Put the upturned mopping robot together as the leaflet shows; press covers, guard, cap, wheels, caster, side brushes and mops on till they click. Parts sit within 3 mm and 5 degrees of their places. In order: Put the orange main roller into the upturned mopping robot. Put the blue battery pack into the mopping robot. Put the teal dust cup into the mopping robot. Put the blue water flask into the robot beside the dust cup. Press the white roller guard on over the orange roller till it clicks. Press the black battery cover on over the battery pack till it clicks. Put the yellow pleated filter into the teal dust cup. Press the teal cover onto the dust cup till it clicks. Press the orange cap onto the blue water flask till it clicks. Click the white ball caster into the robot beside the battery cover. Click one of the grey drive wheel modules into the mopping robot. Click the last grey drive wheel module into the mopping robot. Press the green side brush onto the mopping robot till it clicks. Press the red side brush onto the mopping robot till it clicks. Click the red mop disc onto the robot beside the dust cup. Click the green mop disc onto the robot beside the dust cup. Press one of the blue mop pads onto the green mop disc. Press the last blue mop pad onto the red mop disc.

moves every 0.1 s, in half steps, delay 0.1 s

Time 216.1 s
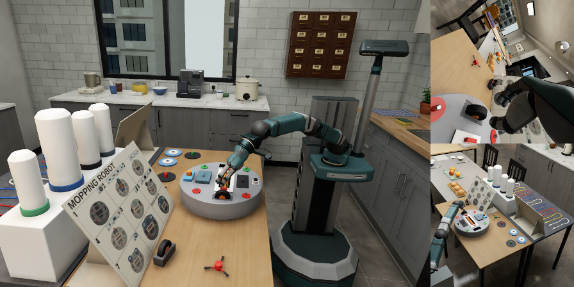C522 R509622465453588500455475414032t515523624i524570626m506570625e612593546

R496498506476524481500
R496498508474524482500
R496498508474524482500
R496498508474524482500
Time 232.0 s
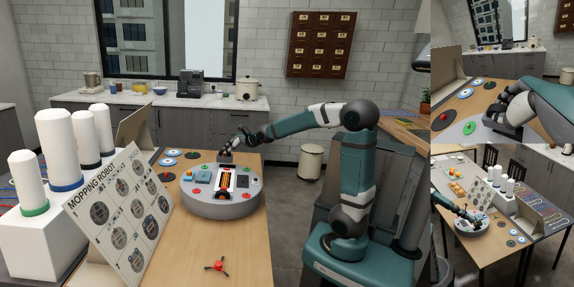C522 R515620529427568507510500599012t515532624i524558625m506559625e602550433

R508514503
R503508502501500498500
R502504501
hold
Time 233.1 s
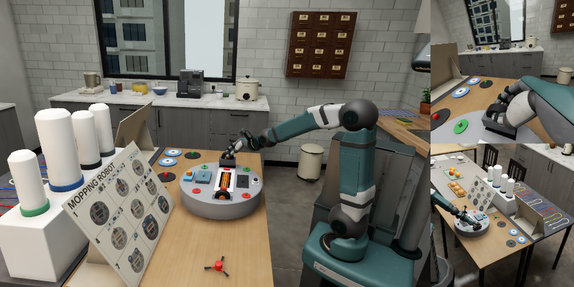C522 R517624530428568509512500599012t515532624i524558625m506559625e601550434

R503514500
R501512498t504524491i497487495
R500510500
R500510500
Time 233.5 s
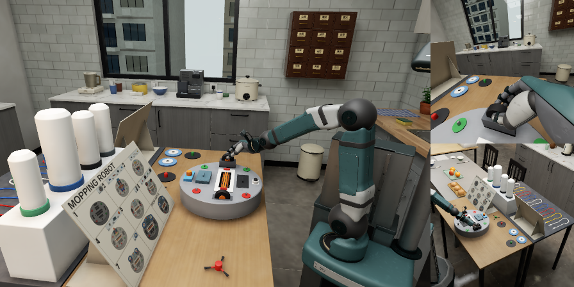C522 R517627530427567508514502599012t515532624i524559625m506559625e601550435

hold
hold
hold
R500508500t504529488i497484493m500486493
R500516500
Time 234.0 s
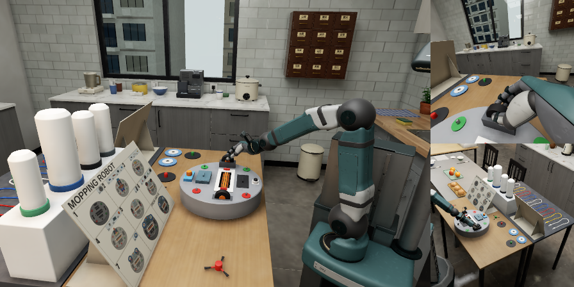C522 R517628530427567508514502599012t515532624i524559625m506559625e600550435

R500518500t504530487
R501518498
R500522500i497484493
R498524499
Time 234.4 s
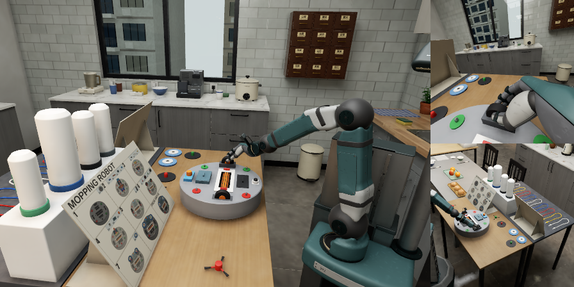C522 R517631530427567509514502599012t516532624i524558625m508559625e599550437

R498526499
R501534498
R500538500498500496500
R498532499
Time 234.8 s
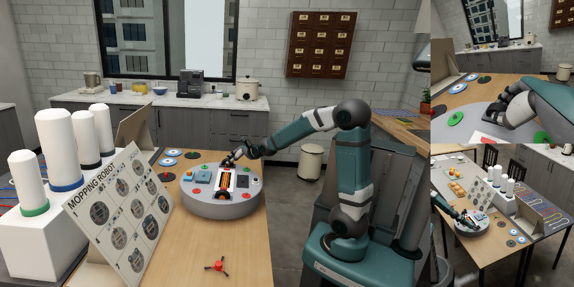C522 R517634530426567509514502599012t517532624i524559625m508559625e598551438

R497530500i497485494m497486493
R499526502497500498500
R499518502
R499510502t502523491i498489496m499489495
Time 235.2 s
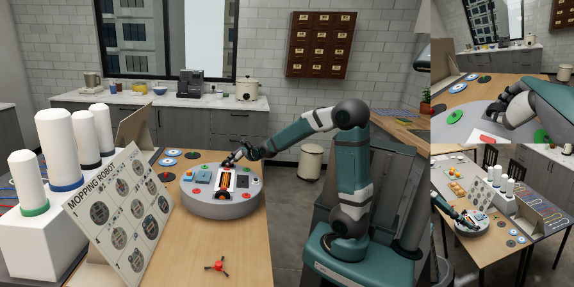C522 R517635529426567509513500599012t516532624i523559625m506559625e598551439

R500506503t501508498i500496499m500496499
R502500501t501499500i500501500m501501500
Rt501497500i500503500m501503500
Rt501496500i500505500m501505500
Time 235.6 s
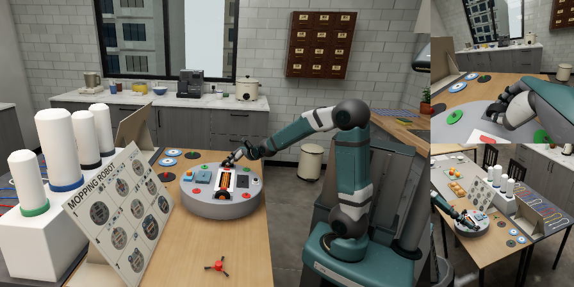C522 R517634530427567509513502599013t516531624i523559625m506559625e598551438

Rt500495500i500507500m500507500
Rt499497500i501505500
R498496499t499499500m499503500
R498476499t499501500
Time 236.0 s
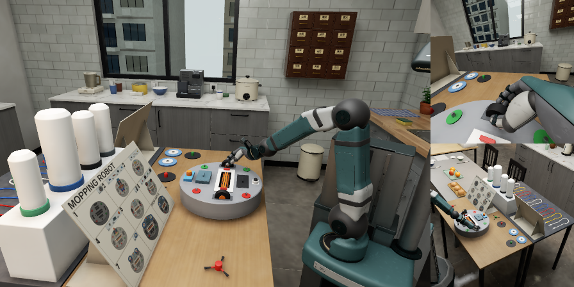C522 R517634530427568508513502599026t516526624i523566625m507566625e598551438

R496456499501498498500t499496500i500506500m500505500
R477456500502492491500
R454472500504482485500
R436488501506476479500
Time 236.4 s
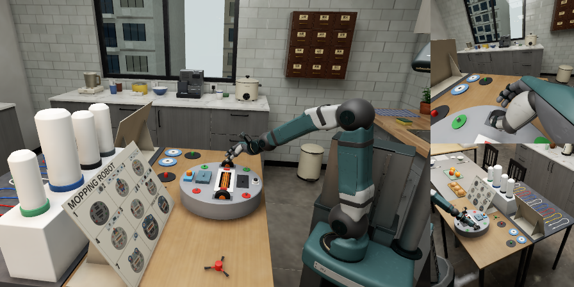C522 R516628529428569507511501599033t515523624i524571625m507571625e600550436

R428496498507472478500
R425498493510470477500
R425498490509470479500
R423498489509470479500
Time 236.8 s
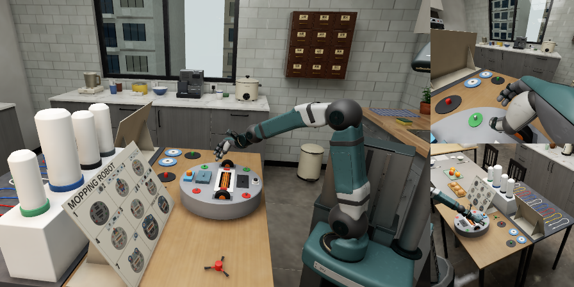C522 R502626529440580498492496600036t515522624i524572625m507572625e593552442

R424500487510470480500
R424502484510470480500
R423502481510470480500
R425504480510470480500
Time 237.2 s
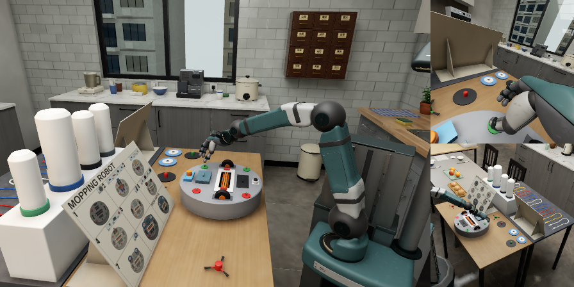C522 R489627527452588493472493596036t515522624i524572625m507572625e584555447

R423504479509470482500
R424506474511470483500
R425508473511468483500
R426510471511468483500
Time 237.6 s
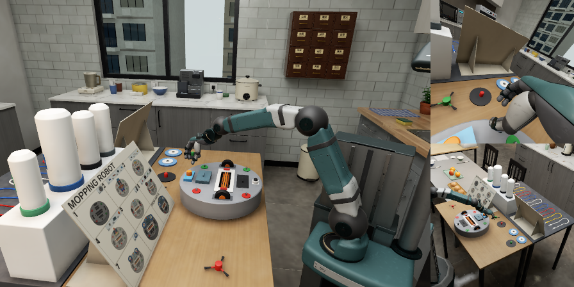C522 R472628522469595490448492585036t515522624i524572625m507572625e574561452

R425510470511468483500
R424514467511468483500
R426518465509468485500
R427524461511468486500
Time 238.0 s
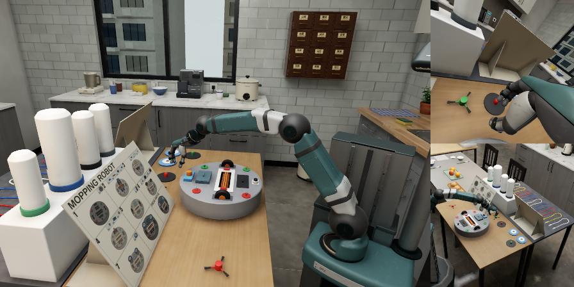C522 R457630517484598492429494570036t515522624i524572625m507572625e562569455

R428528459511468486500
R434540462510470487500
R443552466509474489500
R463552476505484494500
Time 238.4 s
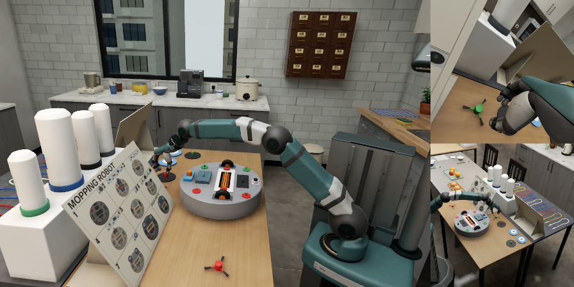C522 R443637509497600497414499552036t515522624i524572625m507572625e550580457

R483542489502492497500
R495524496
R500508497
hold
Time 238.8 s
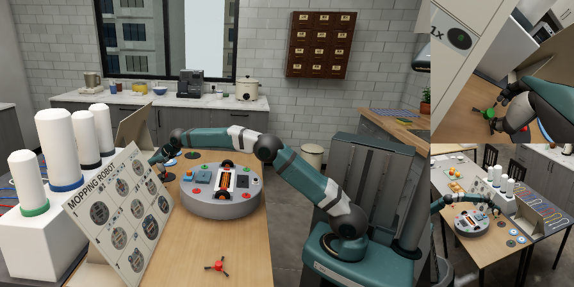C522 R439646506501600500410501544036t515522624i524572625m507572625e545586457

hold
hold
R498514499
R498528496
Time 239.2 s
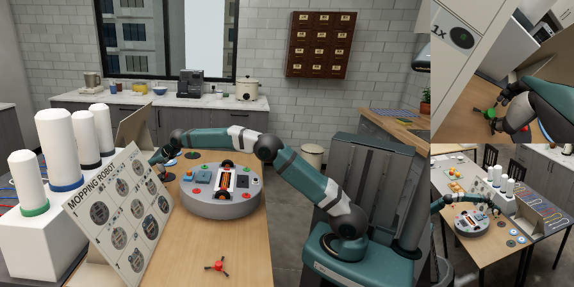C522 R439646506501600500410501544036t515522624i524572625m507572625e545586457

R498530496
R500524497t500505500i500496500m500495500
R500518500
R500514500i500496500m500495500
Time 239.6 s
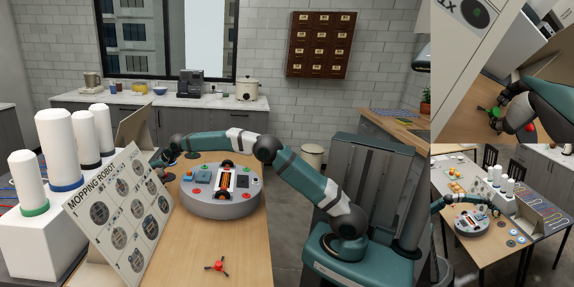C522 R438651506500600500410500544034t515522624i524572625m507571625e544586457

Rt500503500i500496500m500495500
R500502500t500503500i500496500m500495500
Ri500496500m500495500
Rt500503500i500496500m500495500
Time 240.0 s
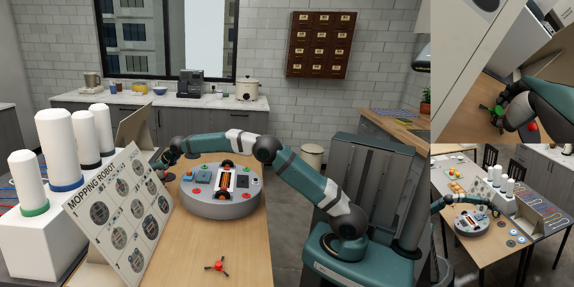C522 R438653506500600500410500544023t515527624i524566625m507564625e544587457

Rt500503500i500496500m500495500
Rt500499500i500496500m499500500
Ri500496500m500501500
Ri500496500
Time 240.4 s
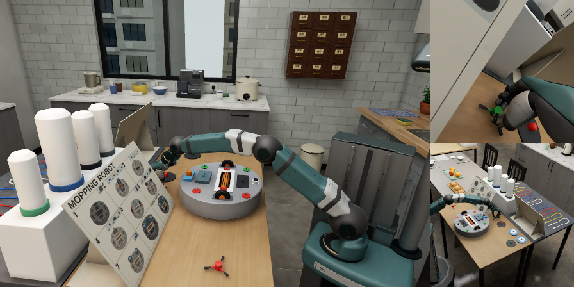C522 R438653506500600500410500544017t515529624i524561625m507561626e544587457

Ri500496500
Ri500495500
Rt500504499i500499499m500498499
Rt501510498i499497499m499495498
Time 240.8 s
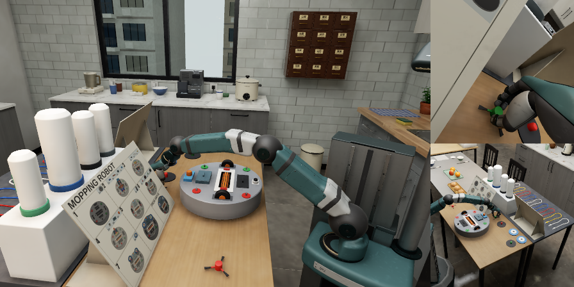C522 R438653506500600500410500544018t515527624i524557626m507562626e544587457

Rt501512497i499497498m499494498
Rt501512497i499495498
Rt501513497i499493498m500494498
Rt501514496i498493497m500493497
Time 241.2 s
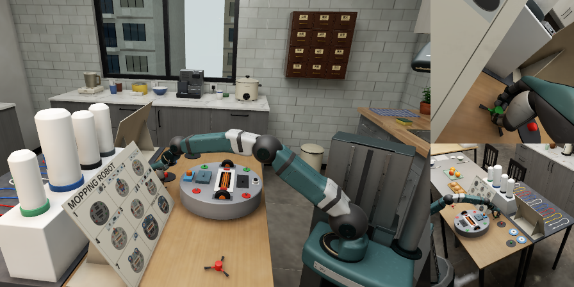C522 R438653506500600500410500544014t515530624i524558625m506560625e544587457

hold
Rt501515495i498492497m500491496
Rt501515496
hold
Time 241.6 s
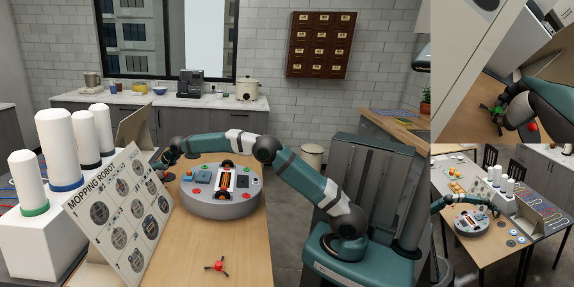C522 R438653506500600500410500544013t515531624i523557625m506560625e544587457

hold
R503474500
R507446498
R519420492
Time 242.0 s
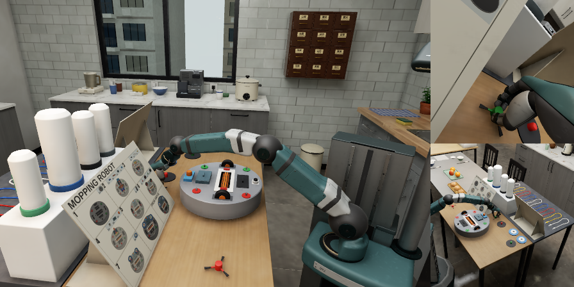C522 R438651506501600500410501544013t515530624i524557625m507560625e544586457

R532408484
R552410475
R571420467t501517495
R586436458t501519494i498491497m499490496
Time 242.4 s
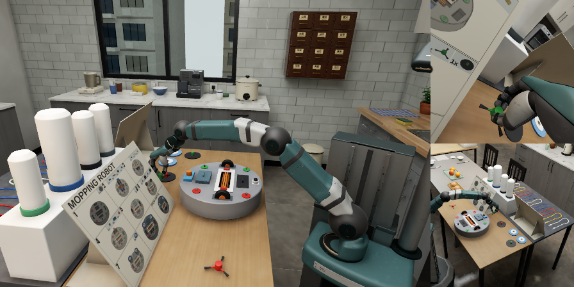C522 R445634503500600500410500544013t515530624i524557625m507560625e552576454

R594450454t502521492i498490496m499489495
R598464452t502522492i498489496
R602472453
R603480451
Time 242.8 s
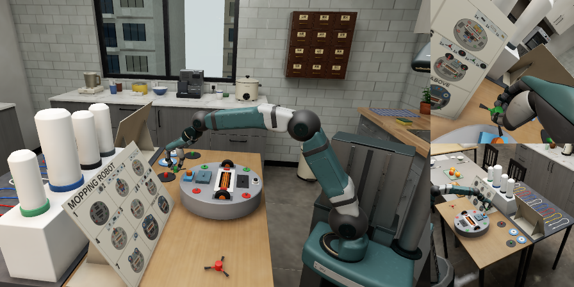C522 R464623494500600500410499544012t515531624i524556625m506560625e570560445

R603488451
R601494451
R597498453
R579510463
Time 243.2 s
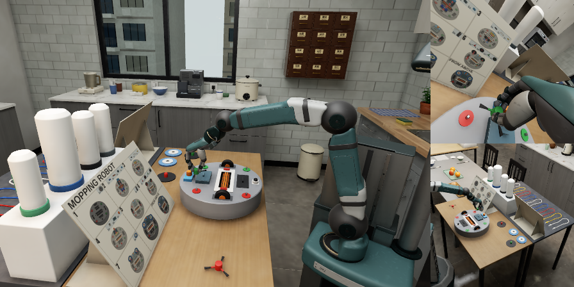C522 R485620483499600501410499545012t515531624i524556625m506560625e590552435

R555520474
R527518488
Rt500515495i498493497m499491496
R500500500498502499500t500515496
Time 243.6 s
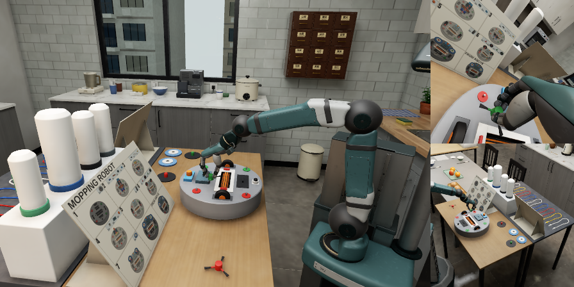C522 R497622478500600500410500545012t515531624i524556625m506560625e602550429

R500500500
Rm500492497
hold
hold
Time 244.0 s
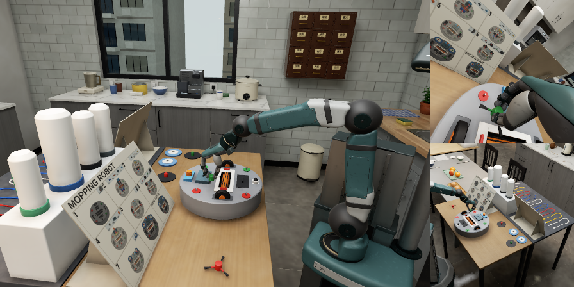C522 R497622478500600500411501545012t515530624i524556625m506559625e601550429

B500500501
B496500503
B488500508
R500500503 B479500513
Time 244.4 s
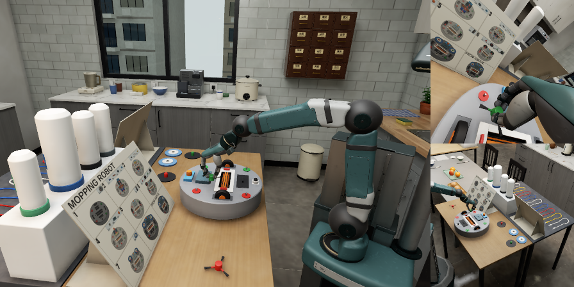C522 R497623477501600500411501545012t515530624i524556625m506560625e602550430

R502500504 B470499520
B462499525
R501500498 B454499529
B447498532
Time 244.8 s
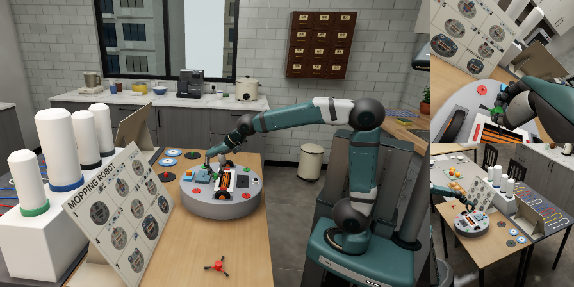C522 R502623481501600500409501541012t515530624i524556625m506560625e609550438

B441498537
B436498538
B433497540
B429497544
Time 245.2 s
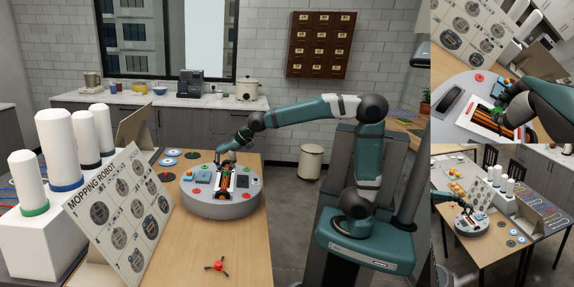C522 R512623489501600500405501531012t515530624i524556625m506560625e622550457

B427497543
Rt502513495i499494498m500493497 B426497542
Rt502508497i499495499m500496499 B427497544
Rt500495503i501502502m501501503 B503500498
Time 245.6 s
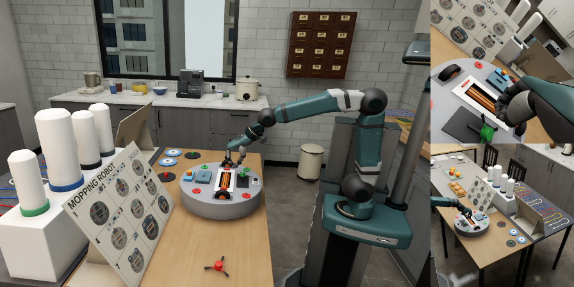C522 R522623499501600500402501521000t515542621i523551623m506553622e637550483

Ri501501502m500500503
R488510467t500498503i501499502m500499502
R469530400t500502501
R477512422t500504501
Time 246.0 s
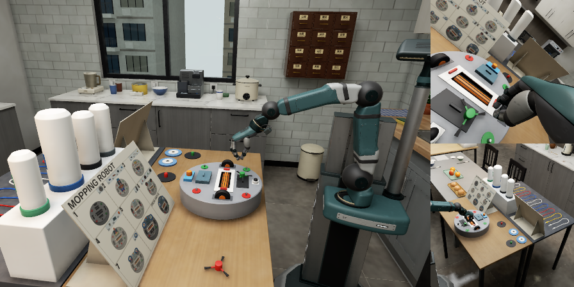C522 R527621512499600496402500518000t515538624i524553626m506552625e635550484

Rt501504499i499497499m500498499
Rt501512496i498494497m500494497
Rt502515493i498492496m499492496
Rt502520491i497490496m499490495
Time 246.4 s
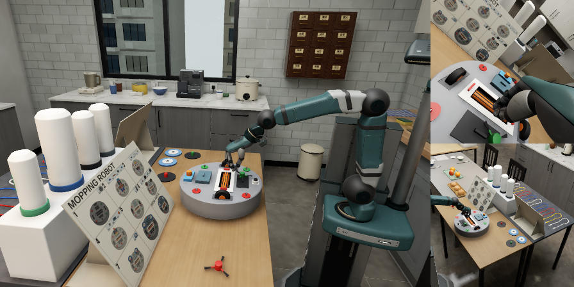C522 R522623497501600501402501520000t515542624i524550625m506550625e636550480

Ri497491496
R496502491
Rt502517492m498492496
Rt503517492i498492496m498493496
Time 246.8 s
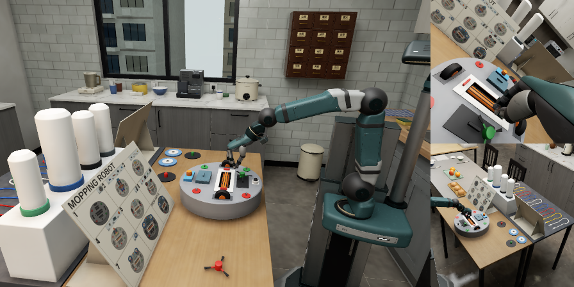C522 R523622500501600500402501519000t515544623i523549625m507549625e636550482

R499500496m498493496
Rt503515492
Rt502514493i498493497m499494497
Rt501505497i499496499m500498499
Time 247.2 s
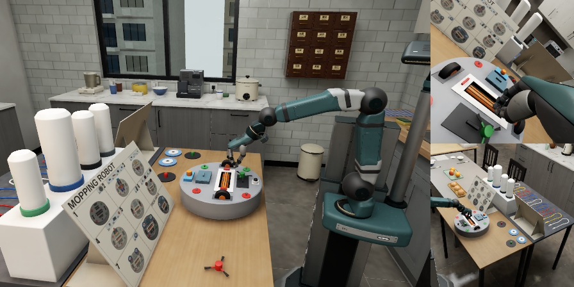C522 R523622500501600500402501519000t515546622i524550625m504548624e636550482

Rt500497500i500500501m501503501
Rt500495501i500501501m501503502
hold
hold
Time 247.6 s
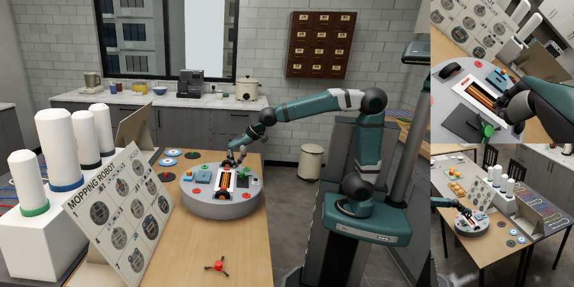C522 R523622500501600500402501519000t516544622i525551626m505549624e636550482

R522500509500504500500t499500500i499499499
R542502516501506502500t499497501i500502500m500503500
R542512516501506502500t499488502i501511501m501512501
R523522511t500480501i501517500m500522501
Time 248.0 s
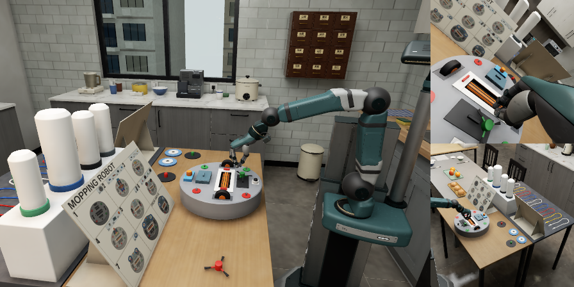C522 R527622502500600500402500521000t515542622i525551626m505551626e640549481

R509520506t500481501i499517500m501520500
Ri499513499m501512499
Rt500495500
hold
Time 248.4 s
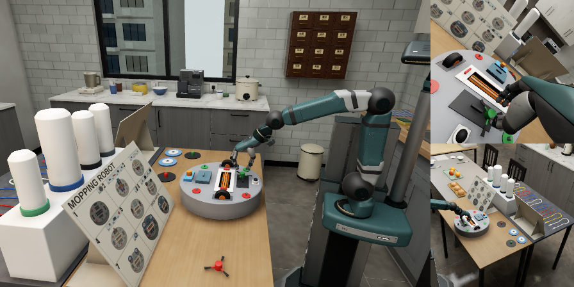C522 R531626503500600500403500523034t515522624i525570626m506572626e643549481

R498500501
Rm500499500
Rt500501501i499499500
hold
Rt500501500
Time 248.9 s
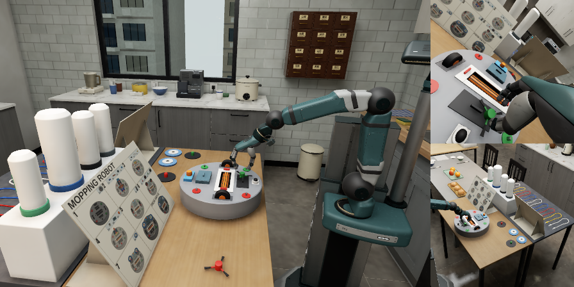C522 R530626503500600500403500523037t515521624i524573625m506572625e642549481

R500510500
R500520500
R500526500
R500526500t500504500i500495500m500495500
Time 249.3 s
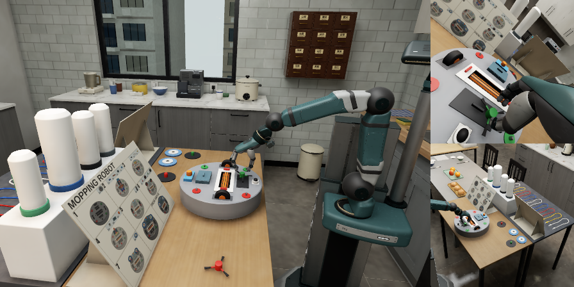C522 R530628503500600500403500523036t515522624i524572625m506572625e642549481

R500522500
R500516500t500504500i500495500m500495500
R500510500t500504500i500495500m500495500
R500504500i500495500m500495500
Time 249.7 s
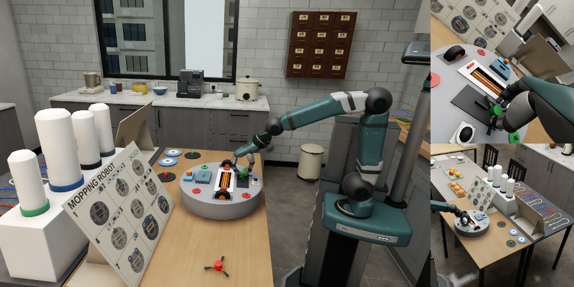C522 R530632503500600500403500523026t515526624i524567625m506567625e640549481

Rt500504500i500495500m500495500
Rt500504500i500495500m500495500
Rt500504500i500495500m500495500
Rt500499500i500498500m500495500
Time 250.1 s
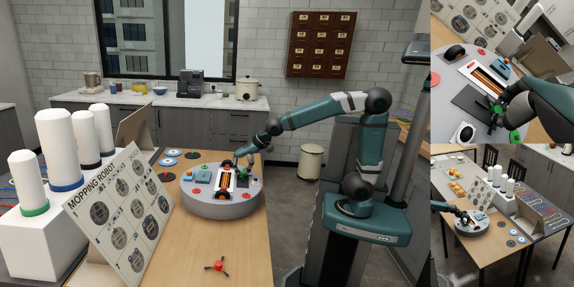C522 R530633503500600500403500523017t515529624i524561626m506561626e640549481

Rt500504499i500497499m500498499
Rt501513496i499494497m500495497
Rt502519494i498492497m500494496
Rt502517495
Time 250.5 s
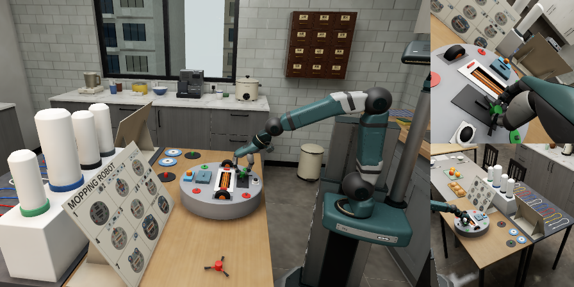C522 R530633503500600500403500523014t515530624i524559625m506559625e640549481

Rm500493497
Ri499491497
R499496498
R497478500
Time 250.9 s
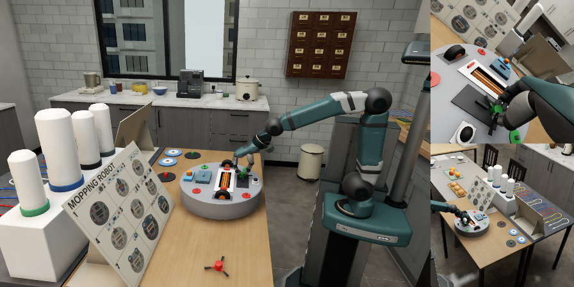C522 R530633503500600500403500523013t515531624i524560625m507559625e640549481

R487458500
R461448501500498500500
R433454500500496500500
R412468498500496500500
